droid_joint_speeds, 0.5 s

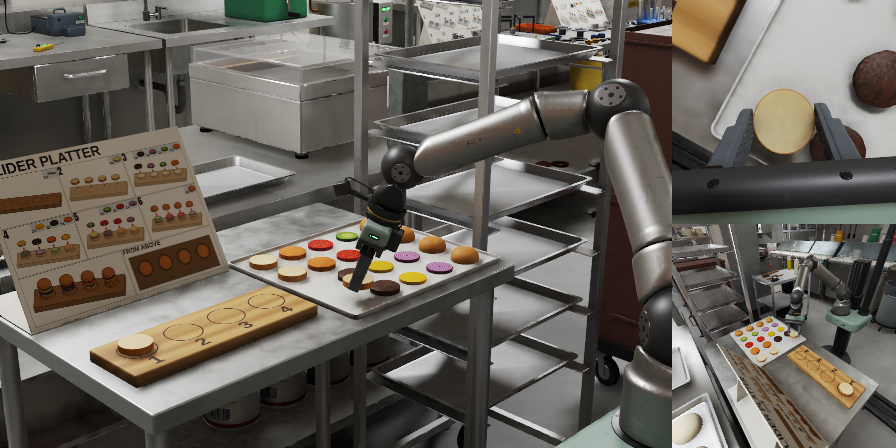R joints 44 48 66 98 132 -47 1, 632 45 48, 29 20 -94, 57 -82 0, 52. Torso joints 459. Camera -555 1243 725, 68 -66 -32, -69 -72 0

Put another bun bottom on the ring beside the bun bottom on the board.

[-0.27, 0.02, -0.07, -0.13, -0.03, -0.03, 0.16, 0.53, 0.000]
